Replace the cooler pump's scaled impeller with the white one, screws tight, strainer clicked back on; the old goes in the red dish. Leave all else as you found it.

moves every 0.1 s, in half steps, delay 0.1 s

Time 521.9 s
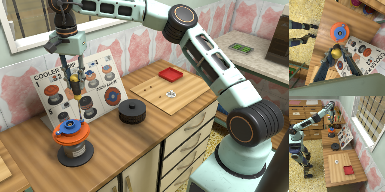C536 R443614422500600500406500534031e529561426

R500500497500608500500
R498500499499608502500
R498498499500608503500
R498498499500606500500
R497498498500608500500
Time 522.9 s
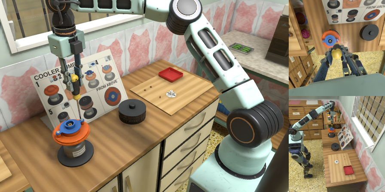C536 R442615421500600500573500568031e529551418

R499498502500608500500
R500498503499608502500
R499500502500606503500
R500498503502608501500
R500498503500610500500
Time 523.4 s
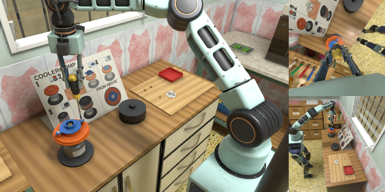C536 R441614422500600500597500475031e529547414

R500498503499610502500
R502500501499600502500
R502500501500562500500
R500500500500522500500
hold
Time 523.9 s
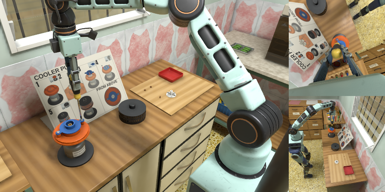C536 R441614422500600500550500413031e529545410

hold
R503508500
R503516500500492500500
R500512500500454500500
R498506499501414498500
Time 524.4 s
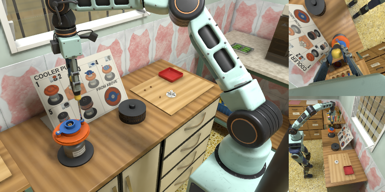C536 R442616422499600500554500416031e529545411

R498506499500394497500
R498506499500390497500
R500506500500390500500e503522527
R501506498500390500500
R501508498500388500500
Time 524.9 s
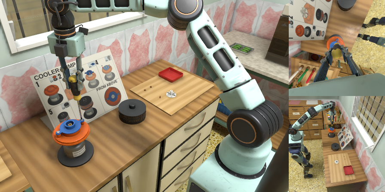C536 R442616421500600500600500498031e529550416

R500508500500390500500
R500508500500390497500
R500508500498390499500
R502508501500392500500
R502508501500388500500
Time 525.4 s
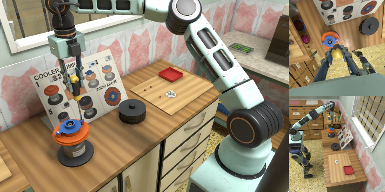C536 R442616421500600500555500584031e530554421

R500508500498390499500
R499508502498390499500
R500508503498392499500e501526523
R500508503498392499500e504526522
R500508503498392499500e500524520
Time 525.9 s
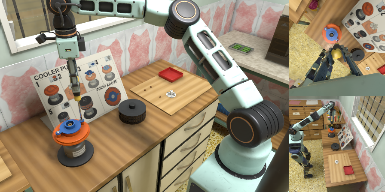C536 R443615421500600501457499590031e529559425

R499508502498392499500
R499508502498390499500
R499508502498388499500
R499508502498392499500
R498508503498390499500
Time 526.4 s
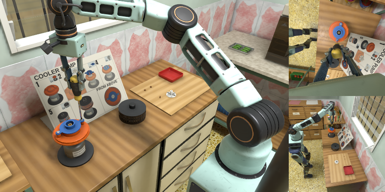C536 R443615422500600501401500511031e529563428

R498506503497390498500
R496506502498398499500
R497506500498436499500
R498506499497474500500
hold
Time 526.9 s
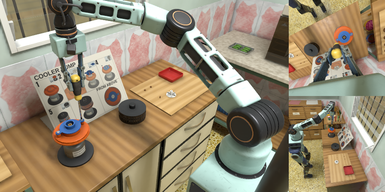C536 R442615423500600501422501437031e528566429

hold
R498498499e499508502
R500492500498508499500
R501490498499546502500
R502494497499586502500
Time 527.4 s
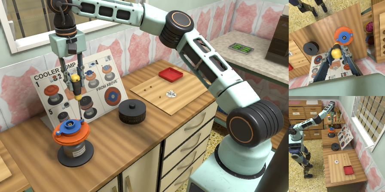C536 R442615423501600500419500441031e528566429

R504498498499606502500
R501500498499608502500
R501500498500606500500
R500498497500606500500e500486493
R498498496502608501500
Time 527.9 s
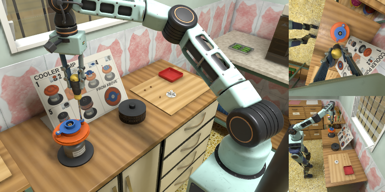C536 R443614422500600500406500534031e529561427

R500500497502610501500
R498500499499608502500
R498500499499608502500
R498498499499606502500
R498498499502606501500
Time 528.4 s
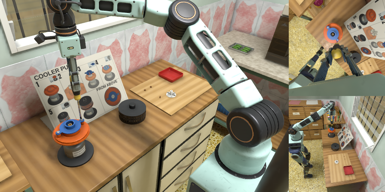C536 R442614421500600500480500598031e530556423

R498498499502608501500
R497500500499608502500e499488487
R499500502499610502500
R498500503500610500500
R499498502500610500500
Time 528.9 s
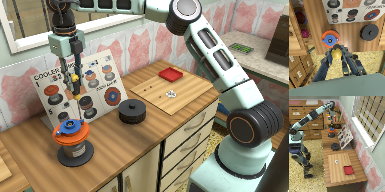C536 R442614421500600500573500568031e529552419

R500498500502608501500
R500498503502606501500
R499498502499608502500
R498500503499610502500
R502500504500610500500
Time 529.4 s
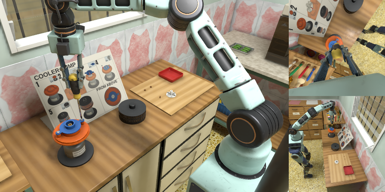C536 R441614422500600500597500474031e529547414

R502498501500608500500
R500498503502602501500e501488488
R500498503502562501500
hold
R501500498499504502500
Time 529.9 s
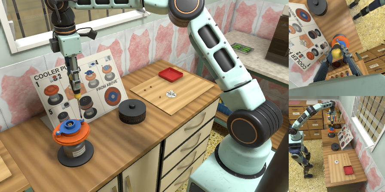C536 R442614422500600501550500413031e529545411

hold
R500500500
hold
R498500499
R500500497
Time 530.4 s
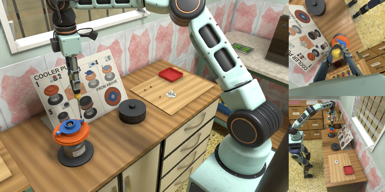C536 R442614422499600500549500413031e530544411

R500508497
R501516498500492500500
R501512498500454497500
R498508499500414497500
R500506497498396499500
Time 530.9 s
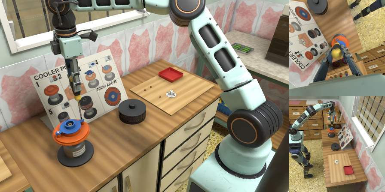C536 R442616422500600501568501426031e529546412

R501506498498392499500
R500506497498392499500
R500506497498392499500
R501506498498392499500
R501508498498392499500
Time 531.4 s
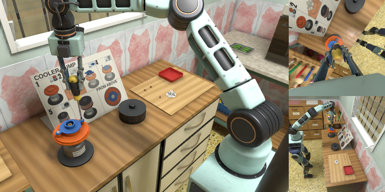C536 R442615421500600501598500518031e530549417

R501508498498390499500
R501508498497390498500e501528526
R500508500497390498500e503528524
R502508501497390498500e501526523
R503508500498390499500e504524522
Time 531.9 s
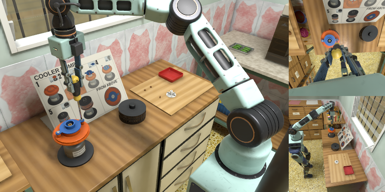C536 R442615421500600501536499593031e530555422

R502508501497392500500
R502508501497390498500
R499508502497390498500
R500508500497392498500
R500508503496390499500
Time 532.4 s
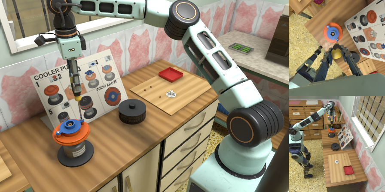C536 R443615421500600502440499580031e529560425

R500508503496390499500
R499508502497392498500
R497508500497390498500
R497508500497390498500e494528515
R499506502497390498500e495528514
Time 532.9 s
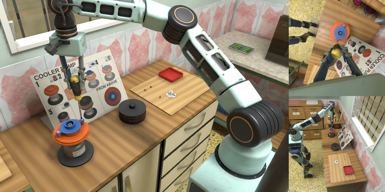C536 R443615422500600502400500491031e528565428

R497506500497396498500
R498506499496436499500
hold
R501506498497496500500
hold
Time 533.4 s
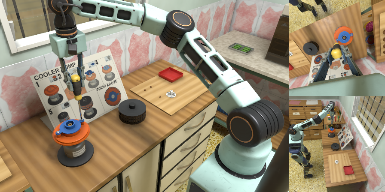C536 R443615422500600501422501437031e528567429

hold
R498498499
R498492499496508499500e500486493
R501490498497544500500e505472486
R502492497499586502500
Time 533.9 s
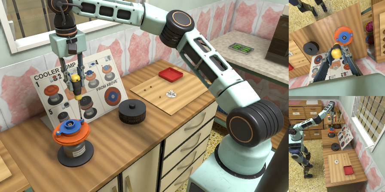C536 R442614422500600500419500442031e528564428

R503498500500604500500
R501500498499608502500
R501500498500608503500
R501498498502610501500
R500498497500608500500
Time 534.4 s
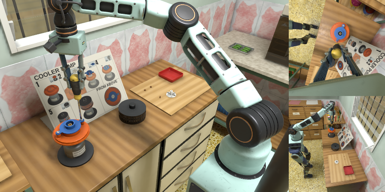C536 R443614422500600500406500535031e530558425

R500498497499606502500
R498500499500606503500
R498498499500608500500
R497498498500606500500
R498500499502608501500e501488491
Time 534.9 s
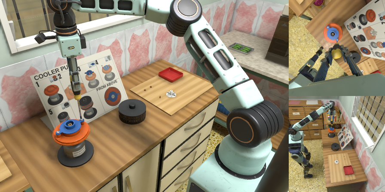C536 R442614421500600500480500598031e530553420

R500500500500608503500
R499500502499608502500
R497498500499610502500
R496498499500610500500e496488485
R497498500500608500500
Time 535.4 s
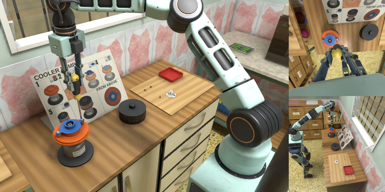C536 R442614421500600500573500569031e530550417

R500500503500608500500
R499500502500608503500
R499498502500608503500
R500498503500608500500
R500500503500608500500
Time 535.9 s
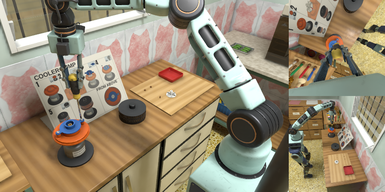C536 R441614421500600500597500474031e529546412

R500500503500610500500
R503498502499602502500
R502498501499562502500
hold
hold
